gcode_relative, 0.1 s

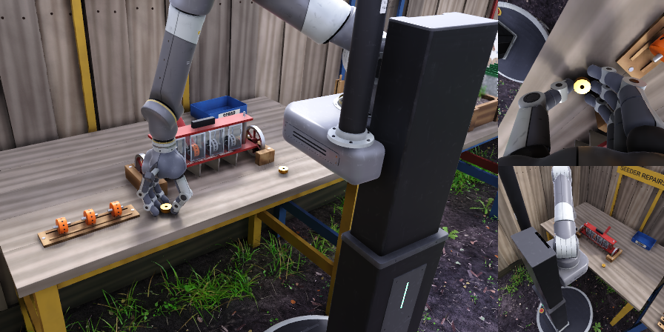R 365 379 24, 0 1 -100, 75 66 0, 27, tips 0 -24 176, 30 19 177, 0 26 179, -30 19 177. Base. Camera -634 756 719, 74 -48 -47, -52 -85 4

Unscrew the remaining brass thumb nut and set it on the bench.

G91 G1 X0.0 Y0.0 Z0.0 A0.0 B0.0 C0.0 S36.5
M100 (thumb) 0.0 -1.5 -0.1
M100 (index) 0.0 1.8 0.0
M100 (middle) 0.0 1.6 -0.1
M100 (ring) 0.0 1.8 0.0
